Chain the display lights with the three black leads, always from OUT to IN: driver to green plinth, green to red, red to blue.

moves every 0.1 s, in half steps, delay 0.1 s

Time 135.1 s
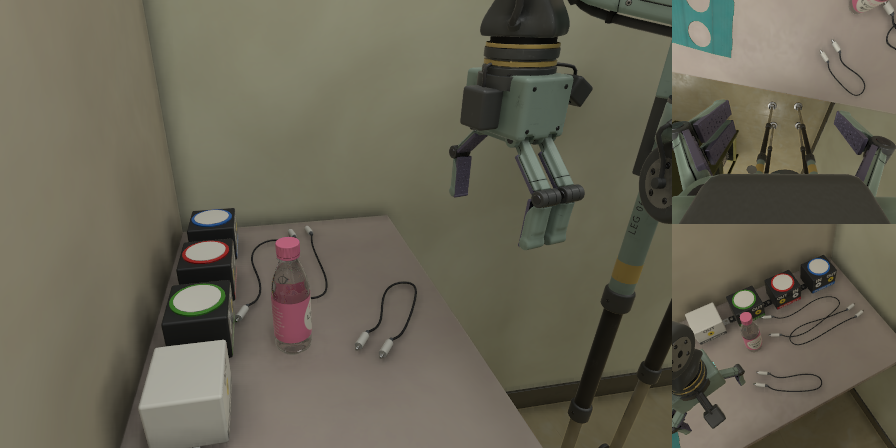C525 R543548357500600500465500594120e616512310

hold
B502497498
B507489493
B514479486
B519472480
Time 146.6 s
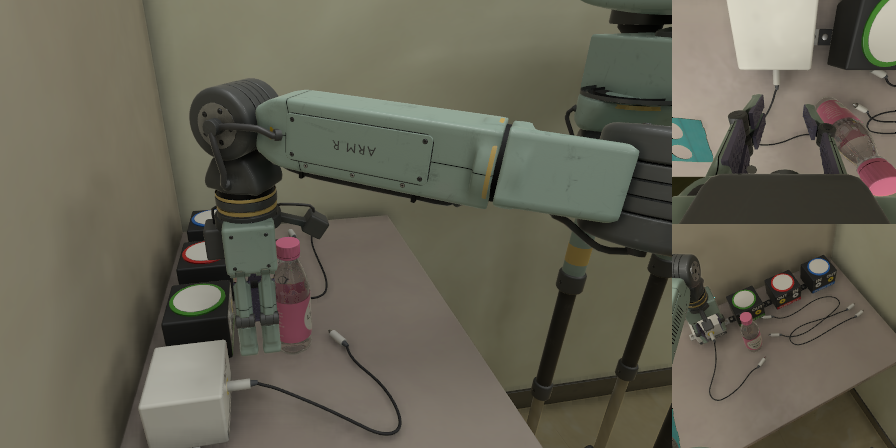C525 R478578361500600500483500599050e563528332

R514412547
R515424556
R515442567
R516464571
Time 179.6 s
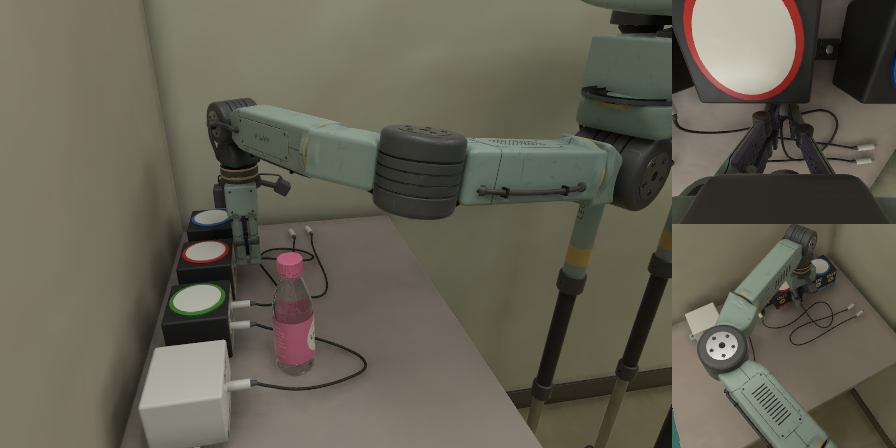C525 R460601433500600499483501599011e524540370

R494500500
R501500503501500503500
hold
R501500503
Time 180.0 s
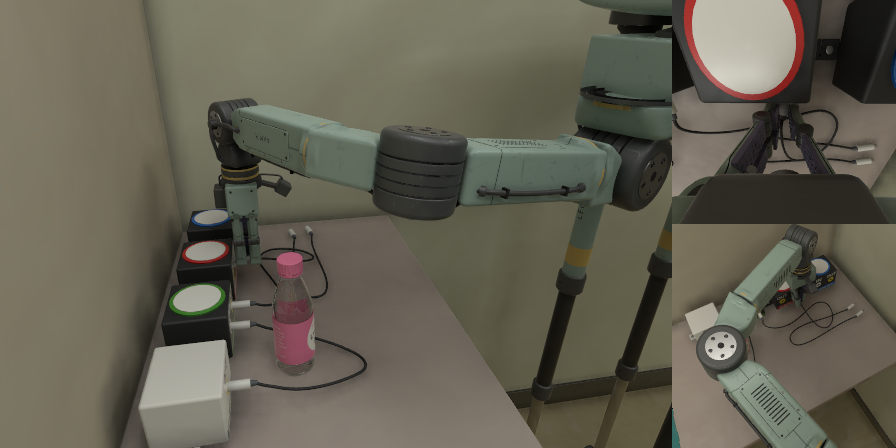C525 R460601433499600500483500599011e524539369

hold
hold
R501500503501502498516
hold
hold
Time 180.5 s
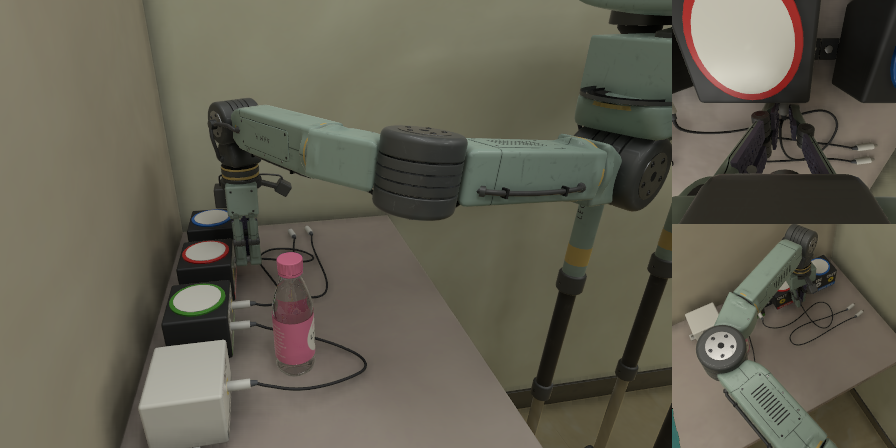C525 R460601433500600500484500599018e524540369

hold
hold
hold
R498500499
hold
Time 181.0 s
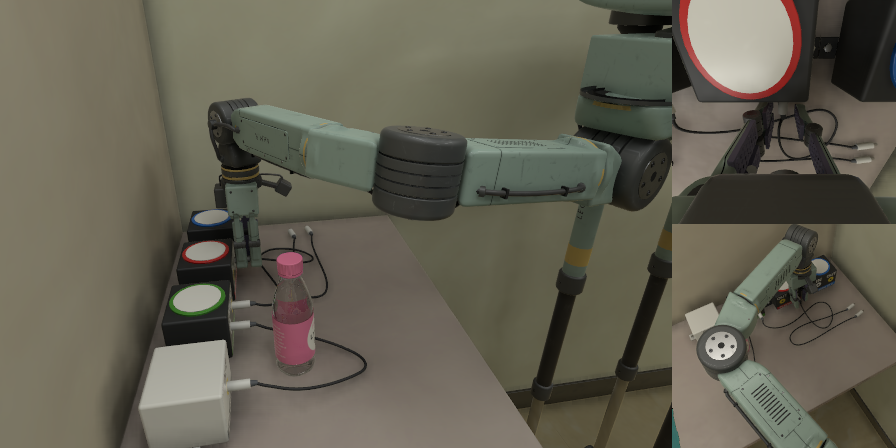C525 R460601433500600500484500599027e524540369

R502496501
R504490499
R509480503500502500500
R517472512500508500500
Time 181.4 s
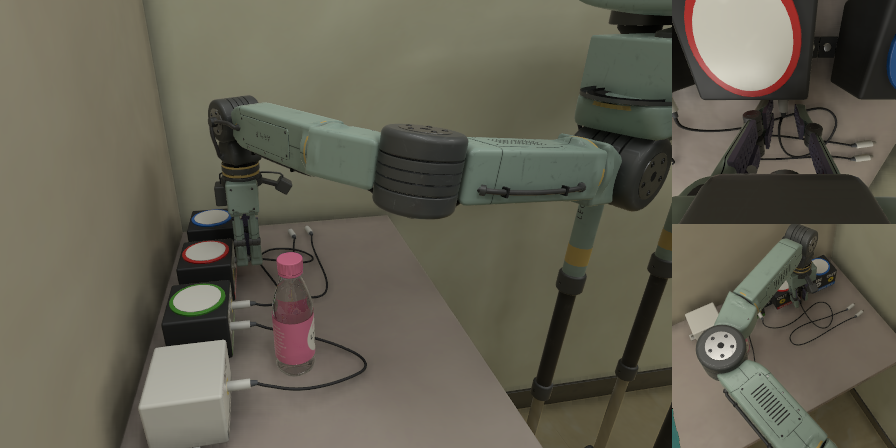C525 R461599434500600500485500599027e524538369

R526470528500520500500
R535472546500536500500
R541482565500552500500
R546494581500566500500
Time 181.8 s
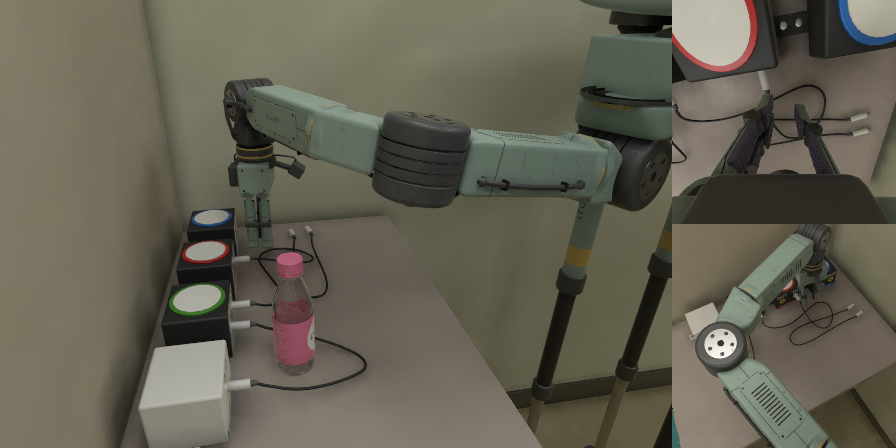C525 R468593443499600500511500599027e524536371

R548504588500574500500
R548510588501576498500
R548516588499576497500
R547522586500574500500
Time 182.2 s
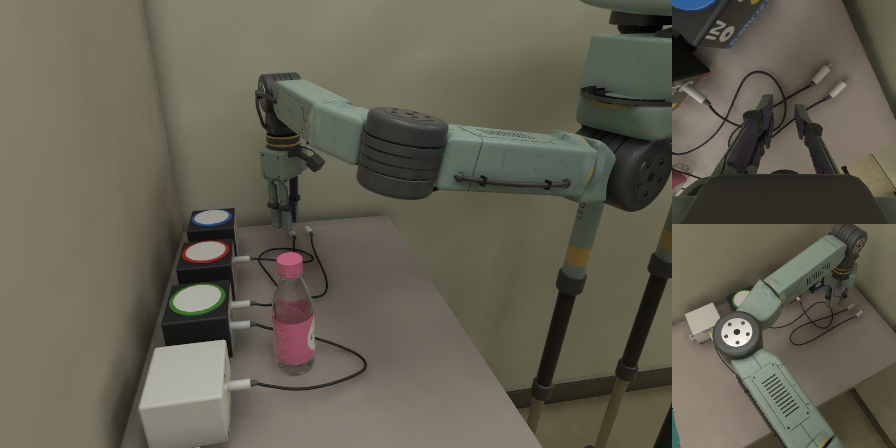C525 R478594460500600500557500582027e520537379

R540526575500564500500
R529526556500548500500
R521524539500534500500
R511518518500518500500
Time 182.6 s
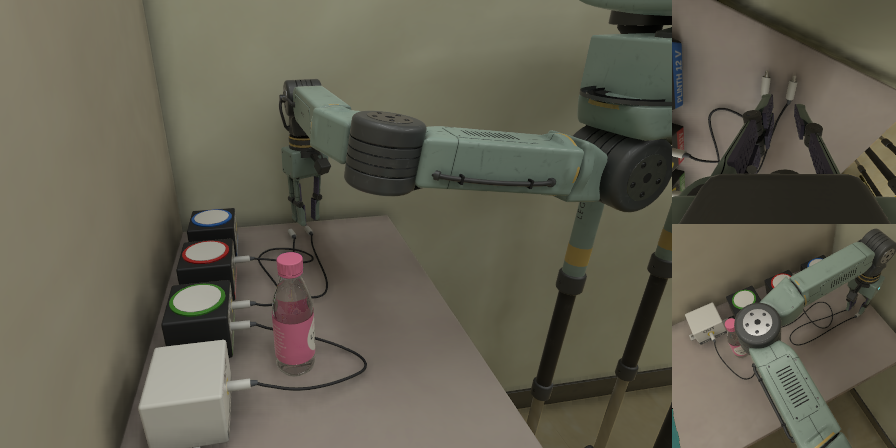C525 R486600475500600499587501550027e517540389

R504510508503506499500
hold
R500500500500500500500
hold
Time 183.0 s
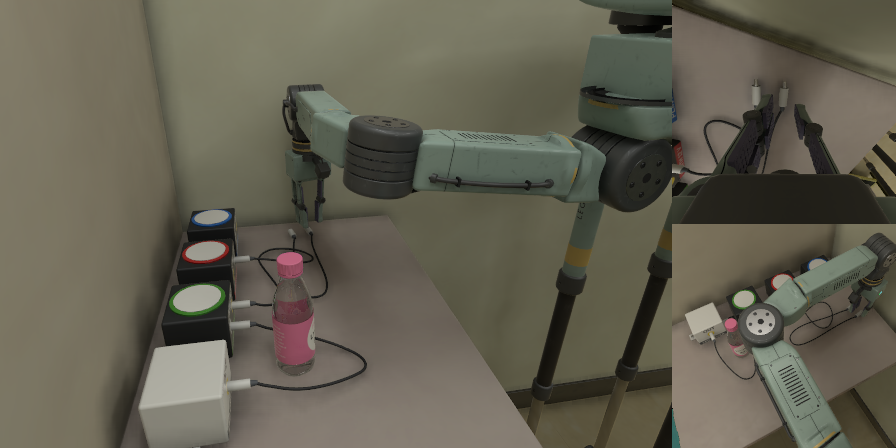C525 R487602477500600500589500545027e516542391

hold
hold
R500508500
R500516500
R500526500
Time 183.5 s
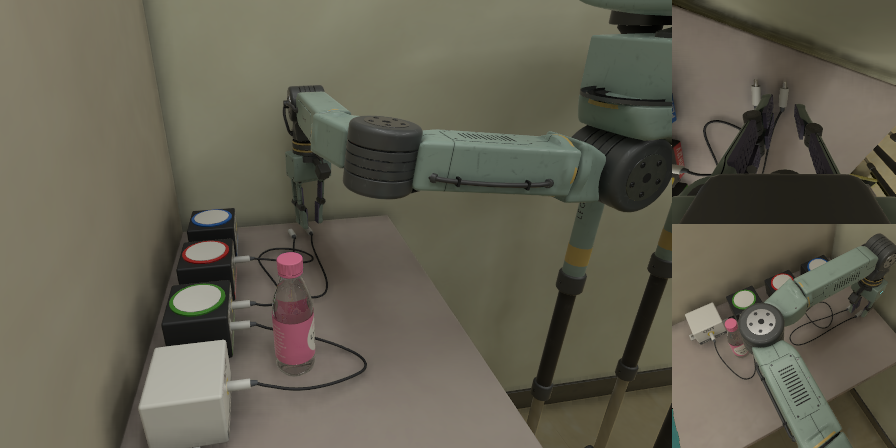C525 R487604477500600500589500545027e516543391

R500532500
R500528500
R500516500
R500506500
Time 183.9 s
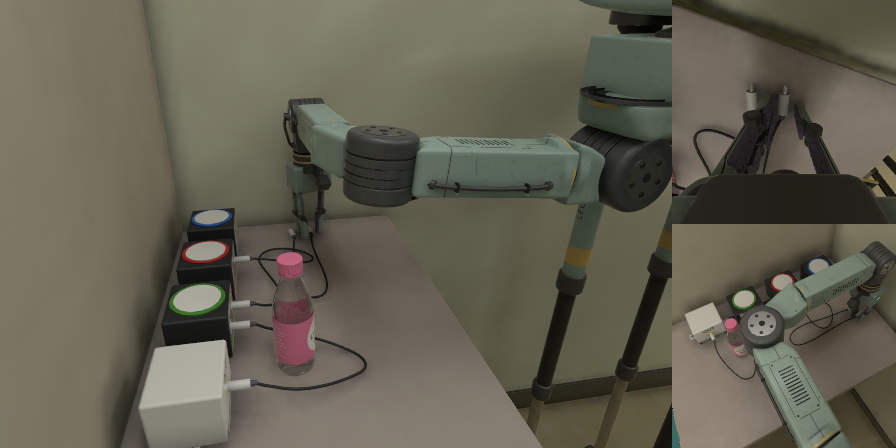C525 R487609477500600500589500545027e516545391

hold
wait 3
R500500500500500500473
hold
hold
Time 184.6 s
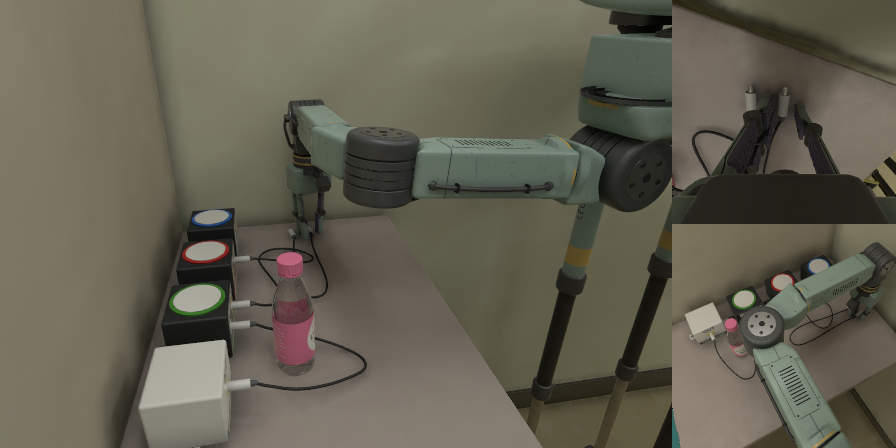C525 R487609477500600500589500545022e516545391

hold
hold
hold
hold
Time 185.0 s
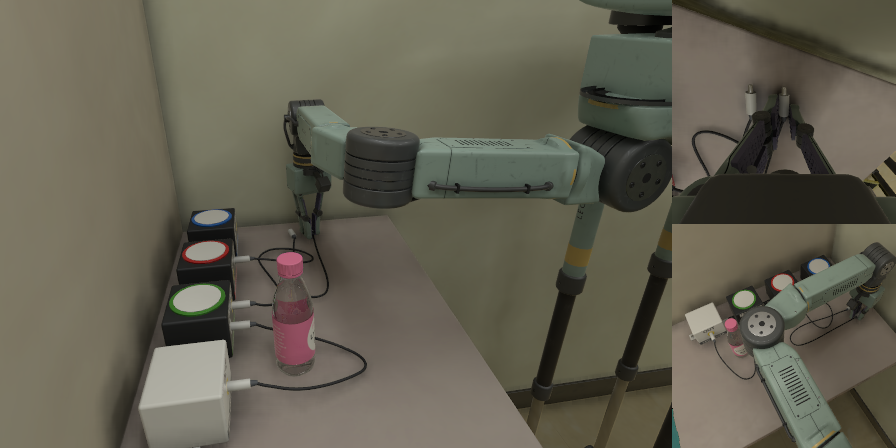C525 R487609477500600500589500545011e516545391

hold
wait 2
R500492500
R499484497
R498470489500492500500
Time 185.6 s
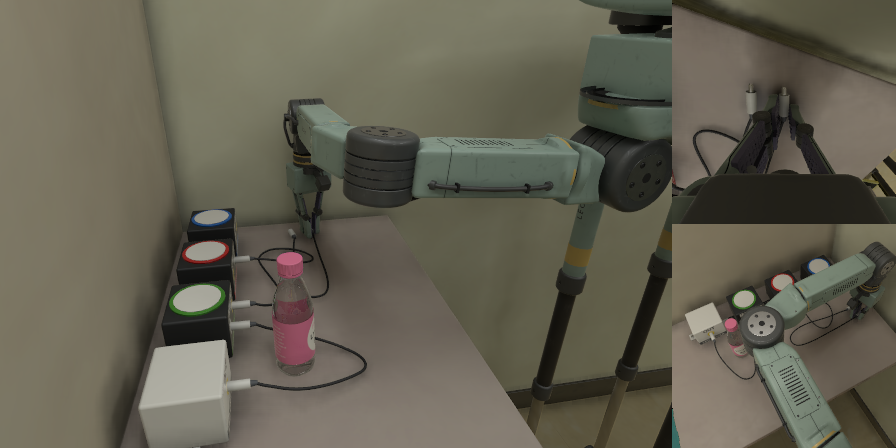C525 R487608477500600500589500545011e516545391

R493460477500482500500
R488452456500468500500
R481450437500456500500
R475456418500444500500
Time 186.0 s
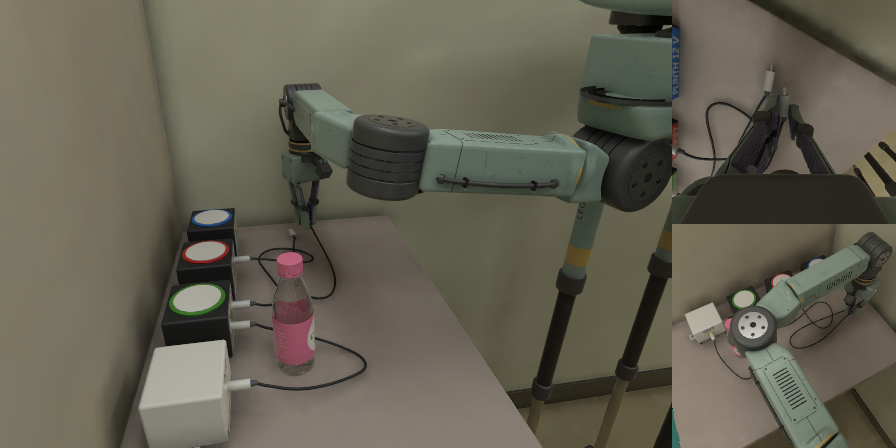C525 R484598468500600500577500564011e518539384

R473466406501436498500
R472478404501436498500
R471488399498434499500
R470500397498434499500
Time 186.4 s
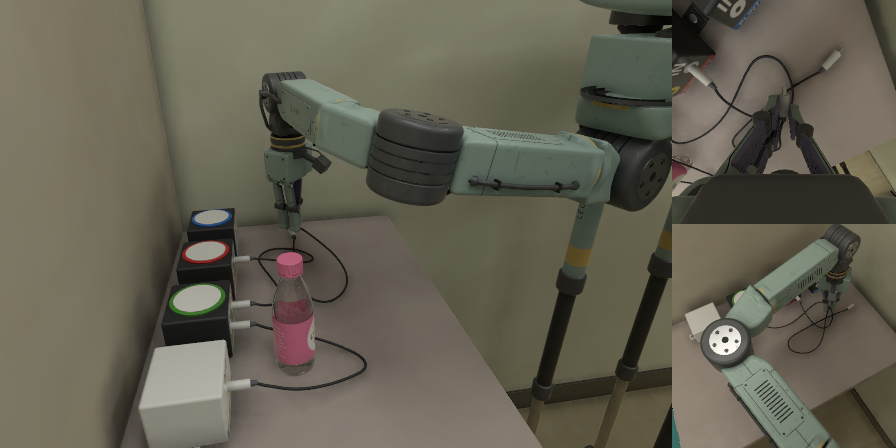C525 R478592447500600500538500592011e525536369

R469510399498436499500
R471520412500442500500
R471526423500448500500
R473528442500462500500
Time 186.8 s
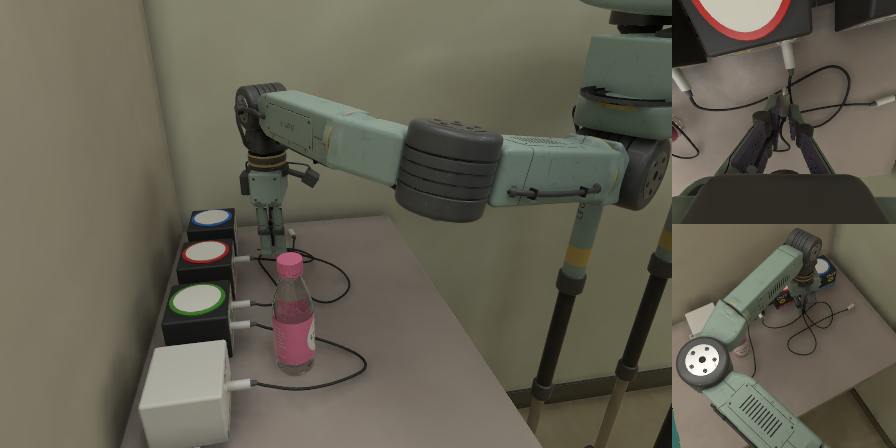C525 R471596427501600501494499600011e531537359

R476528460498476499500
R483520482497488501500
R489510494
R496504501
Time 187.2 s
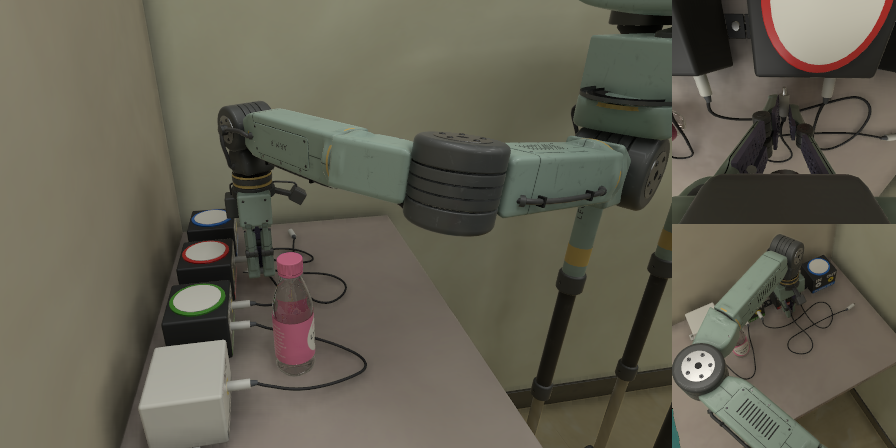C525 R467601421500600500482500598011e531538357

hold
hold
R500500500
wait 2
R492500497
R486500497500498500500
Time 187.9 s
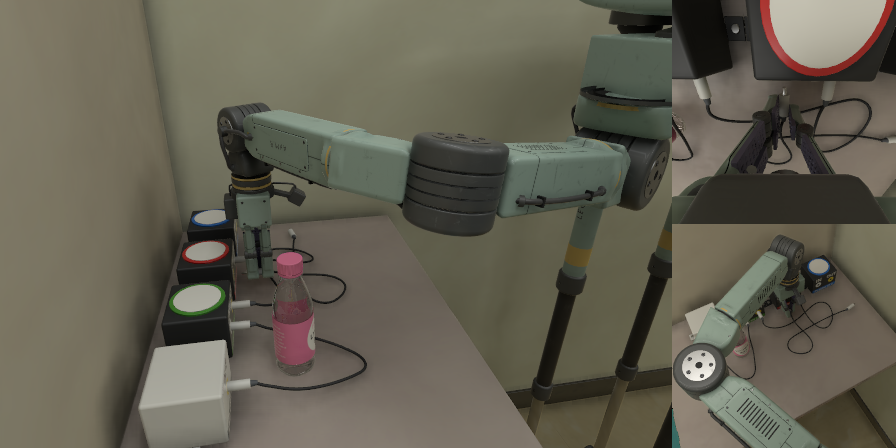C525 R467601421500600500483500598011e531539358

R486500497
R488500498
R488500498
R488500498
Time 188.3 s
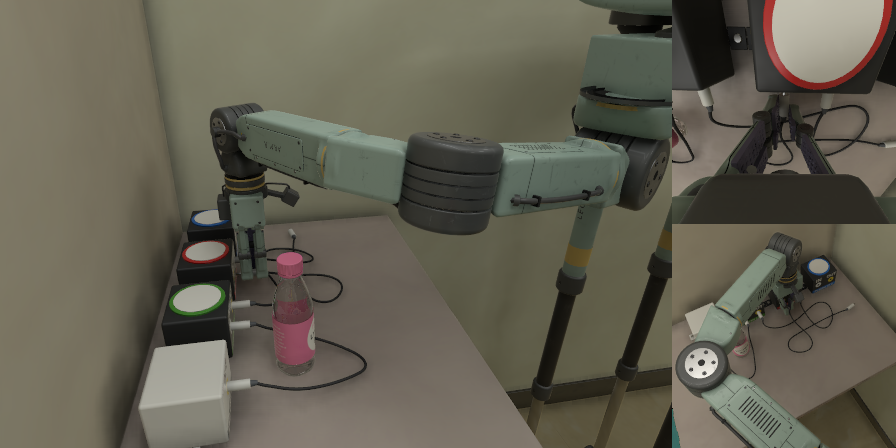C525 R464601421500600500482500598011e530539359

R490500499
R488500498
R485500499
R484500499501500504500
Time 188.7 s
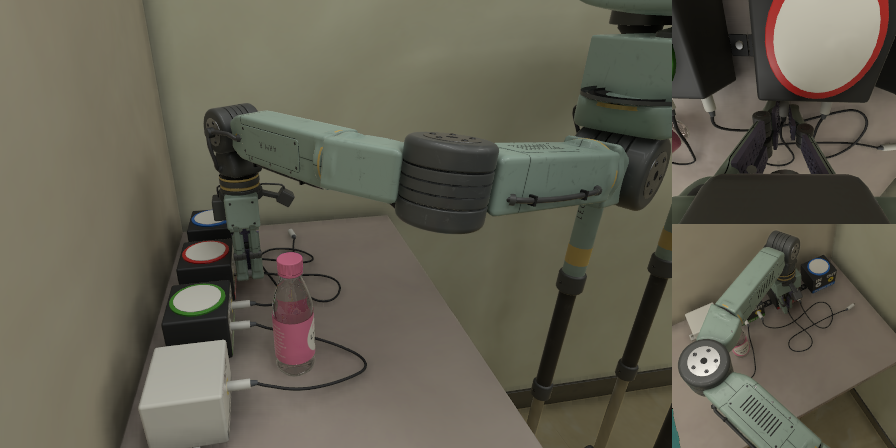C525 R462601420501600500481501598011e529539361

R484500499
R485500499
hold
R485500499
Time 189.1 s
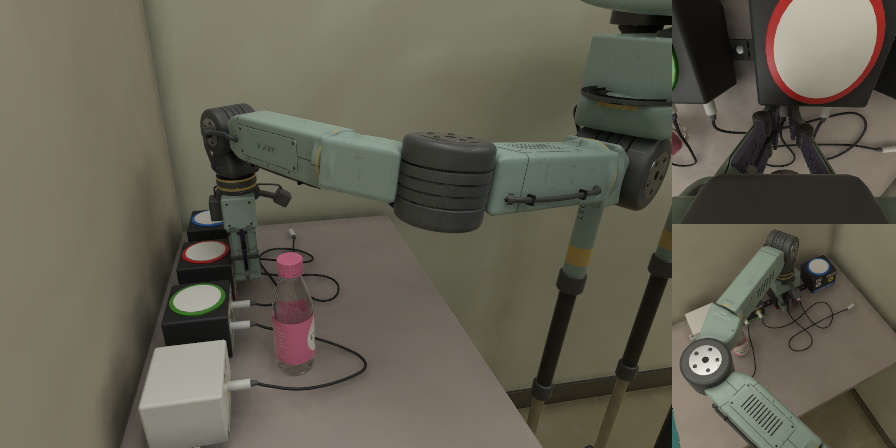C525 R462601420501600499482501598011e529539361

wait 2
R493500502
R501500503501500503500
hold
R501500503
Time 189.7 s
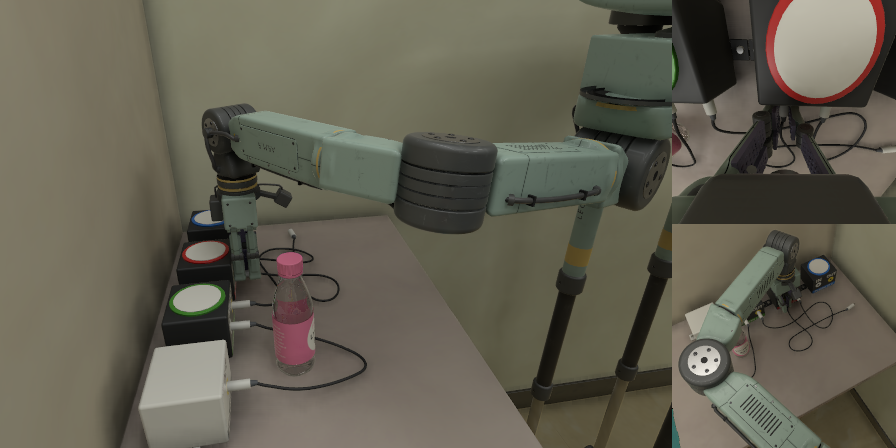C525 R462601420500600500481500598011e529539360

hold
hold
R501500503501502498522
hold
hold
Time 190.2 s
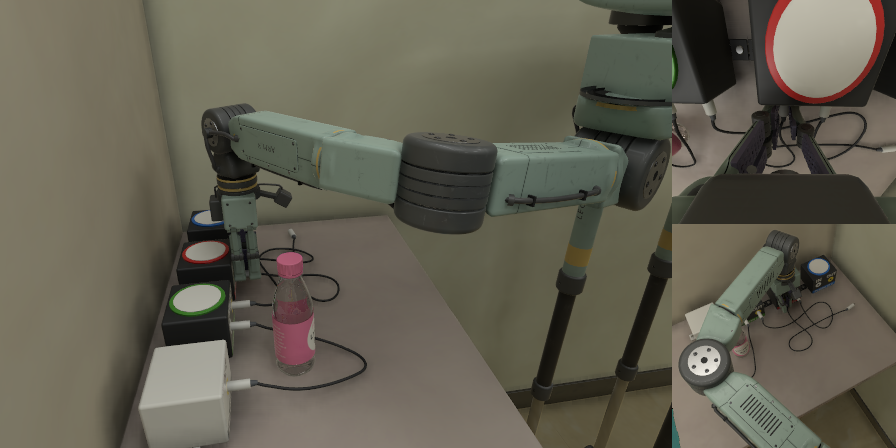C525 R462601421501600500482500598018e529539360

hold
hold
hold
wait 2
R500496500
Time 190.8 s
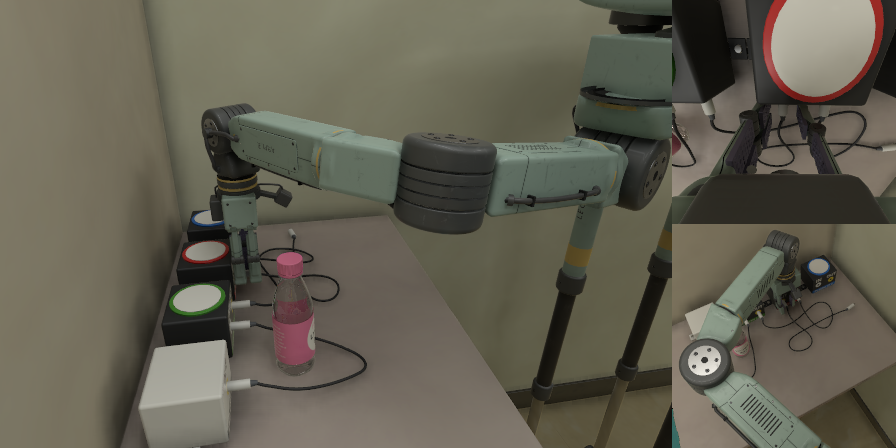C525 R462601420501600500482500598033e529539360

R504488501
R510480508500502500500
R516472516500508500500
R520470534500522500500
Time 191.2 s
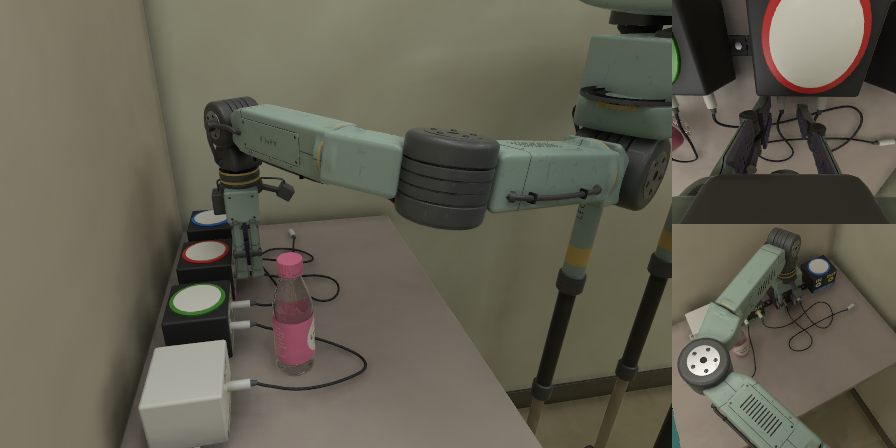C525 R463598422501600500483500599033e529538360

R524472559500536500500
R527482581500550500500
R527494596500562500500
R526506604500568500500
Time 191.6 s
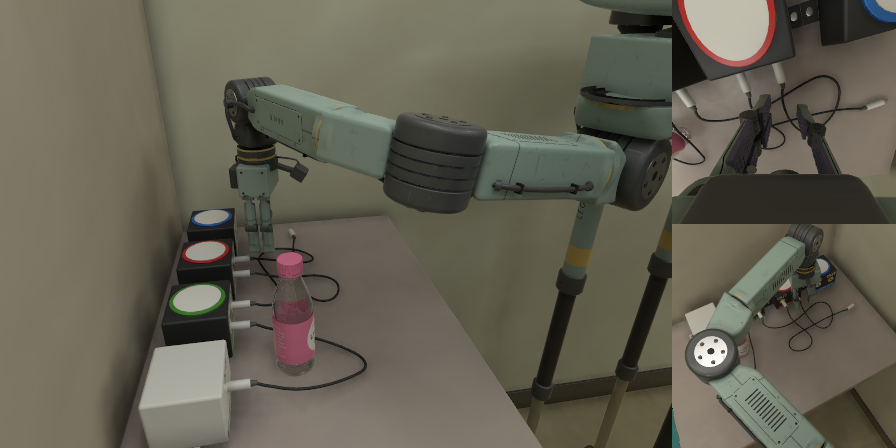C525 R469593438500600500521500598033e525536368

R527512608500572500500
R526516604500570500500
R525522599500566500500
R520526589502558501500
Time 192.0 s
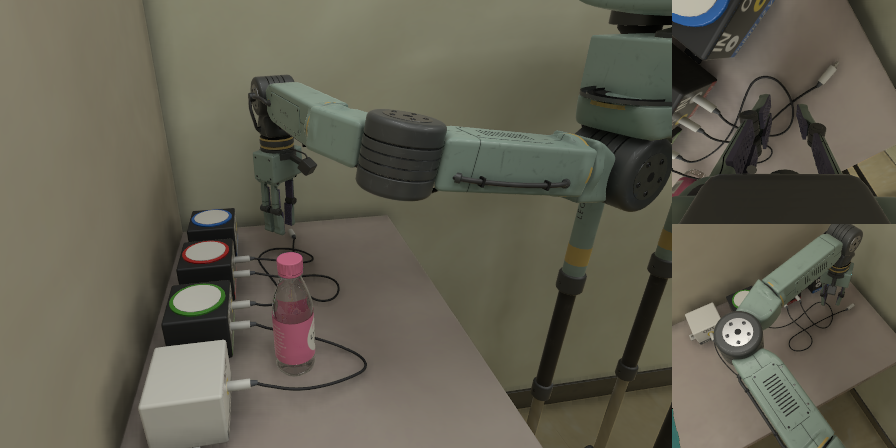C525 R475596461500600499568500574033e519538383

R516528571502548501500
R512524546500532500500
R507516523500516500500
R501510509502506501500
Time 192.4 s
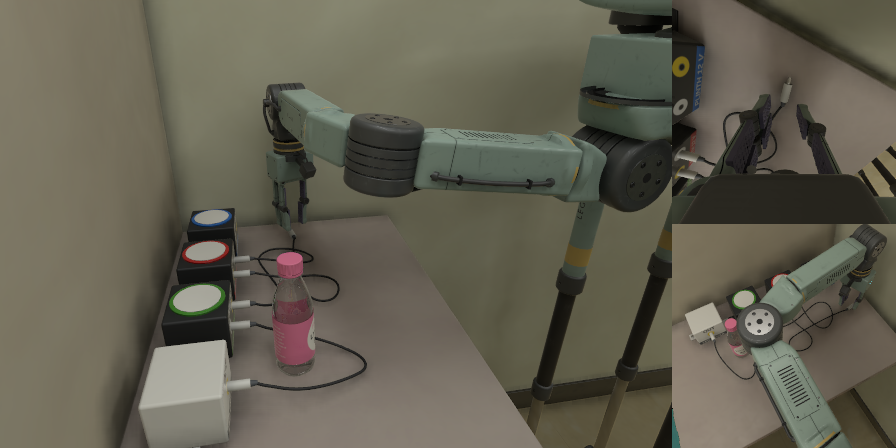C525 R478601473500600499584500554033e516541391

R499504502502502501500
R500500500
hold
hold
hold
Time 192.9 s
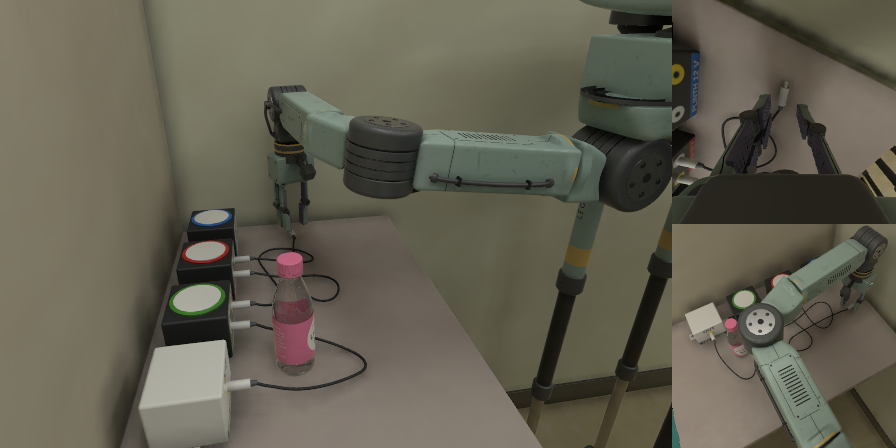C525 R478602473500600500585500553033e516542391

R500508500
R500518500500502500500
R500528500
R500532500500502500500
R502526501
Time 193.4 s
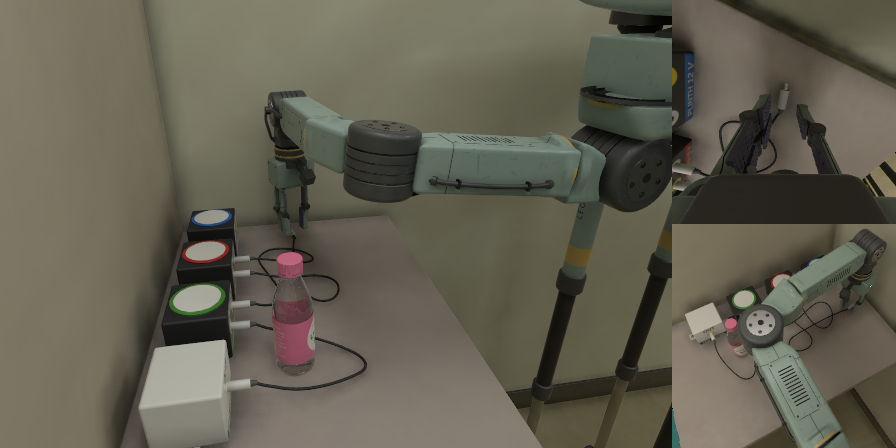C525 R478606473500600500585500552033e516545391

R502516501
R500508500
hold
hold
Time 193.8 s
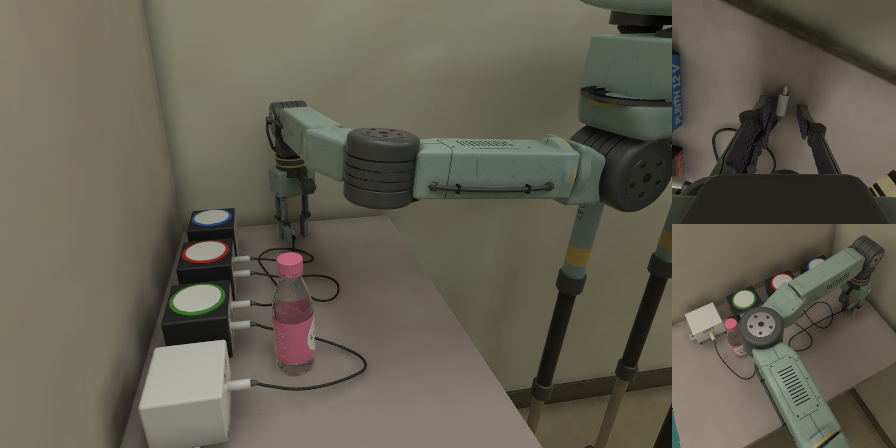C525 R478609473500600500586500552033e516546391

hold
hold
R500500500500500500467
hold
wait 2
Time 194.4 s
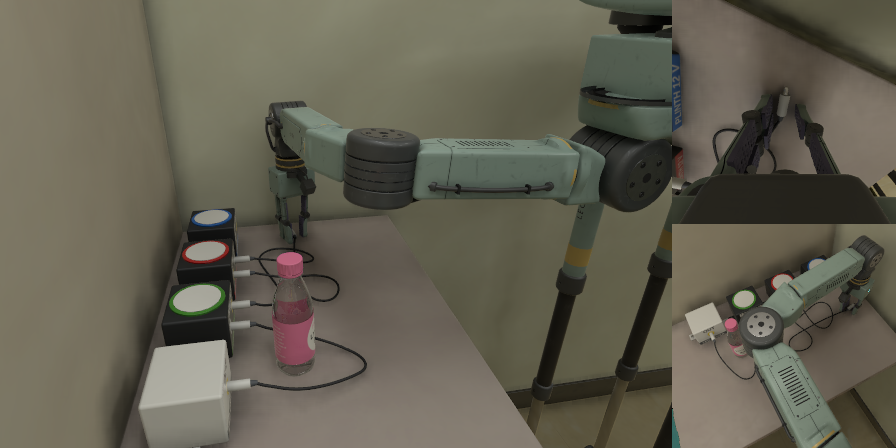C525 R478609473500600500586500552021e516546391

hold
hold
hold
hold
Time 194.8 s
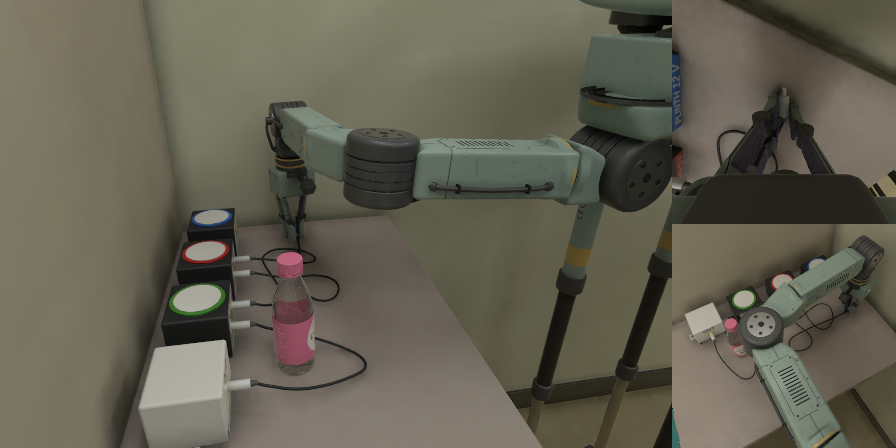C525 R478609473500600500586500552011e516546391

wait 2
R500492500
R498484499
R497472497500492500500
R494464494500480500500
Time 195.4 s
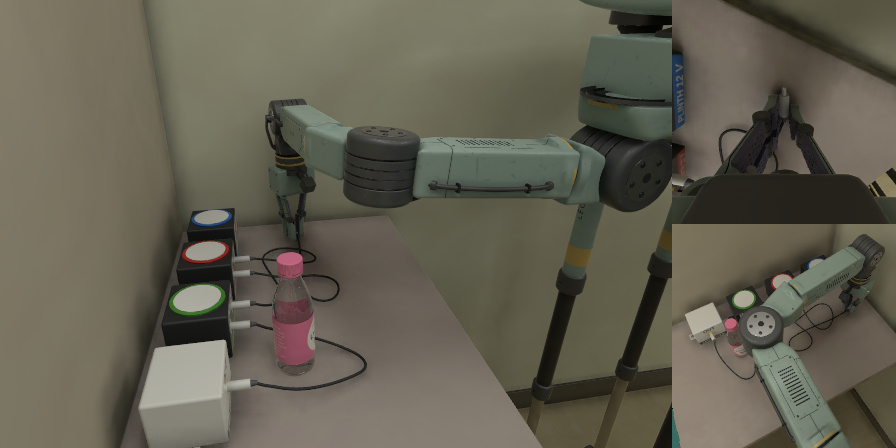C525 R478607473500600500585500552011e516544391

R486462485500464500500
R481466476500448500500
R476472473500436500500
R470478469500426500500
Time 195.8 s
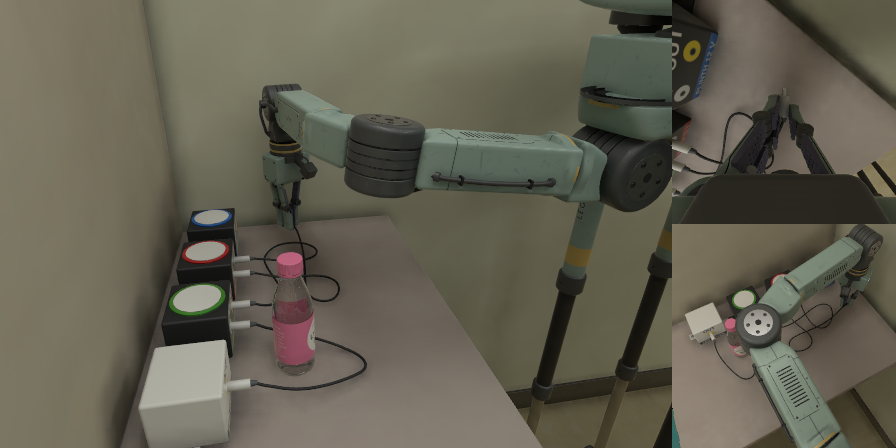C525 R475599469500600500565500576011e517540389

R469486466500424500500
R470494464500426500500
R467502466500430500500
R466510469500440500500
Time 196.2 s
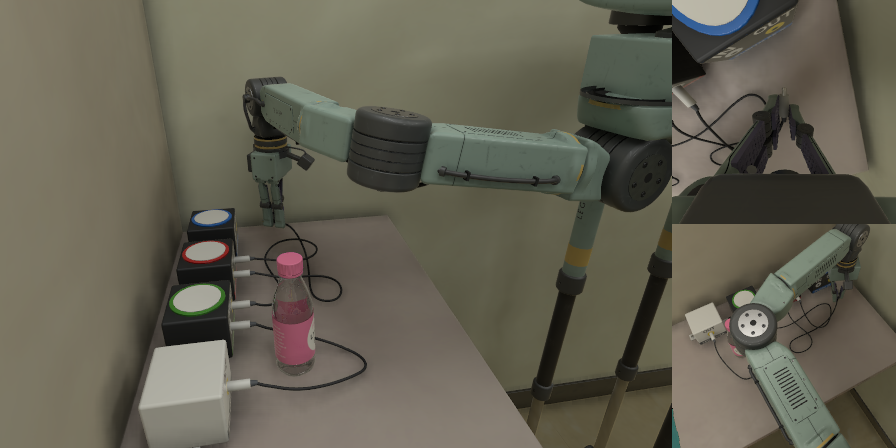C525 R468597462500600500513500599011e518538386

R472516478499458502500
R475516485499472502500
R482514492500486500500
R489510496500496500500
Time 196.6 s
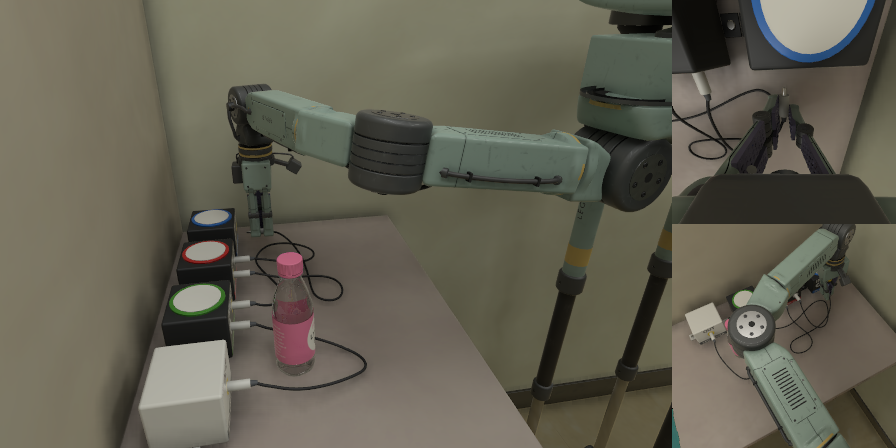C525 R462600457500600500485500599011e518539386

hold
R500500500
hold
hold
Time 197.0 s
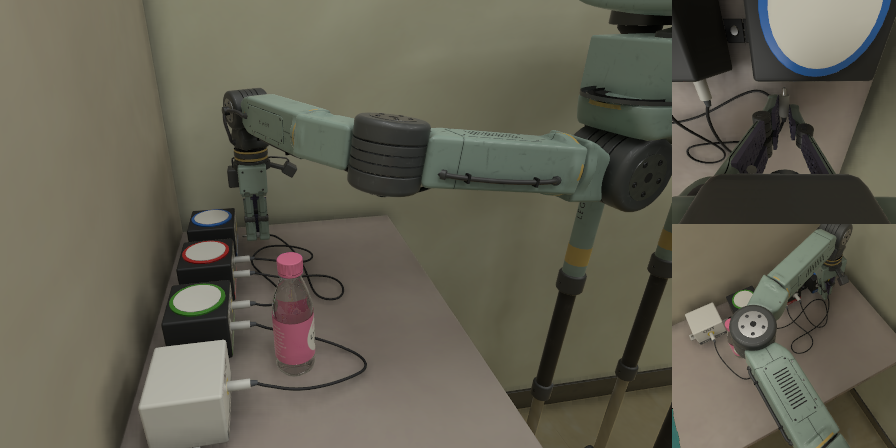C525 R461601457500600500484500599011e517540386

hold
R494502498500498500500
R489502496
R486502497
R488500498
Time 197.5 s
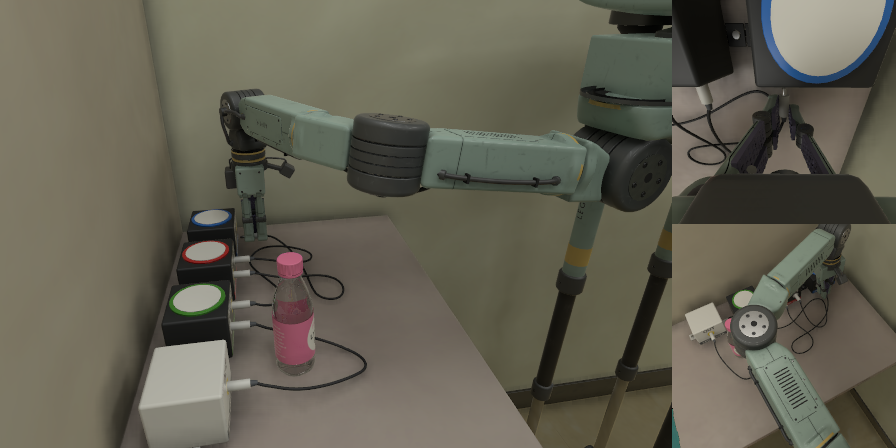C525 R459601456500600500483500599011e517540387

R490500499
R488500498
R488500498
R488498498
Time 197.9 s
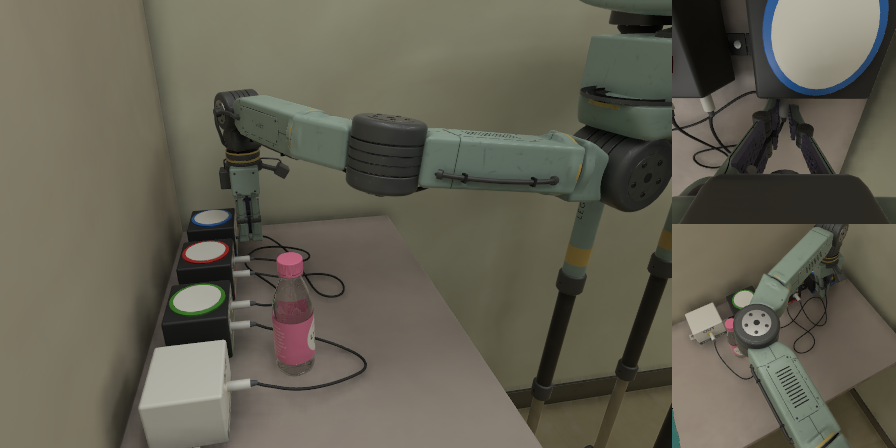C525 R457601456500600500483500599011e517540389

R485500499
R484500499501500504500
R484500499
R487500500
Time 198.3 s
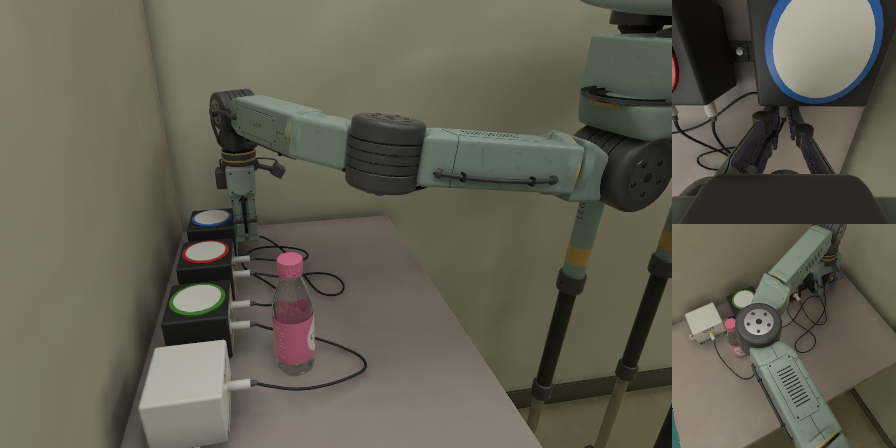C525 R455601456500600500483500599011e517540389

R485500499
R485500499501500504500
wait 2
R495500502501500503500
R501500503
R503500503500500500500
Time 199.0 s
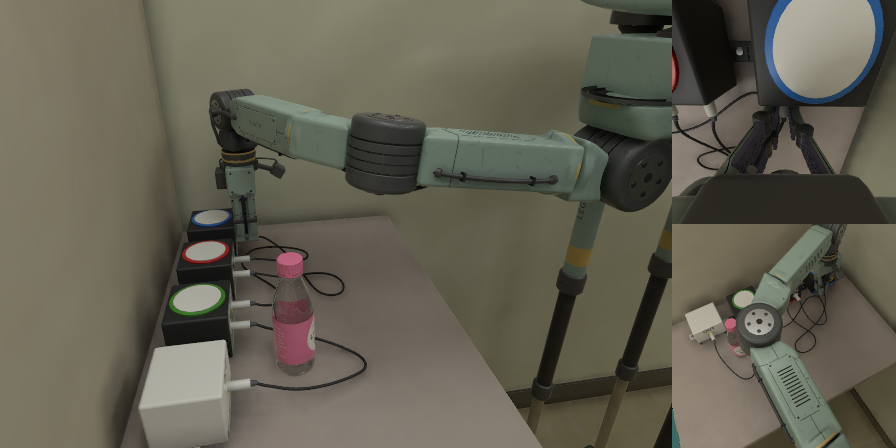C525 R455601456500600500483500599011e517540389

hold
hold
R501500503502502501529
hold
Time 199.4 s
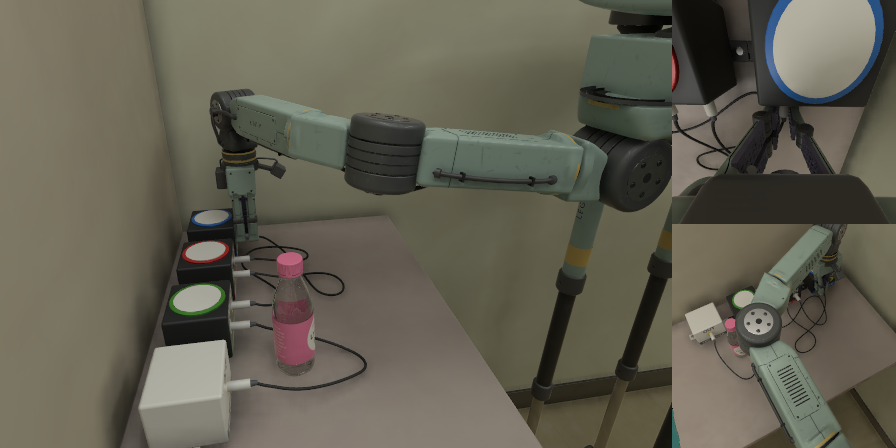C525 R455601456500600499482501598011e517540389

R501500503501500498500
hold
hold
hold
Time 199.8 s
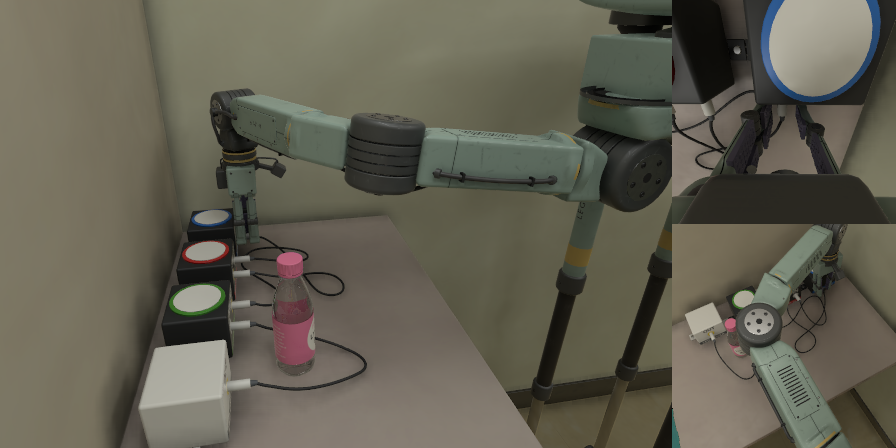C525 R456601456500600500483500599039e517540390

hold
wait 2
R502494501
R506484500
R516470501
